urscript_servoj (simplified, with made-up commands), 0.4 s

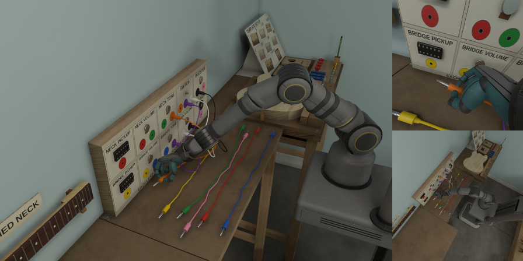R joints -28 46 -12 93 -58 -10 107, 604 227 49, 10 51 -86, 98 -20 0, 3, tips 15 26 90, 16 47 91, 5 38 53. Torso joints 588. Base. Camera 114 960 797, 37 -76 -53, -90 -43 -2
servoj([-0.4950, 0.7971, -0.2165, 1.6203, -1.0173, -0.1739, 1.8739])
rq_move(245)
set_thumb([0.015, 0.026, 0.090])
set_index([0.016, 0.047, 0.091])
set_middle([0.005, 0.038, 0.053])
set_torso([0.588])
set_base([0.000, 0.000, 0.0000])

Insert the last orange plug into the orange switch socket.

servoj([-0.7817, 0.5919, -0.5257, 1.8542, -0.7836, 0.0400, 1.9084])
rq_move(255)
set_thumb([0.017, 0.042, 0.082])
set_index([0.019, 0.032, 0.082])
set_middle([0.005, 0.038, 0.052])
